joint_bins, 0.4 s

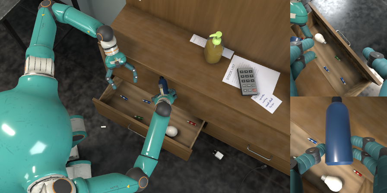R joints 97 20 -45 75 53 -60 57, 635 181 390, 20 62 -76, 98 -6 21, 36, tips 0 -28 145, 12 26 146, -12 26 146. L joints 23 86 26 134 -74 61 -132, 454 214 536, 16 -63 -76, -99 -13 -10, 79, tips 0 49 145, 12 -47 147, -12 -47 147. Torso joints 54. Camera 454 -392 1737, 6 40 -92, 98 -21 -3

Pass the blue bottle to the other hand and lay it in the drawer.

108 156 126 215 115 99 155 44 128 128 128 128 128 128 128 128 128 128 128 128 128 128 128 128 160 128 128 128 128 128 128 128 128 128 128
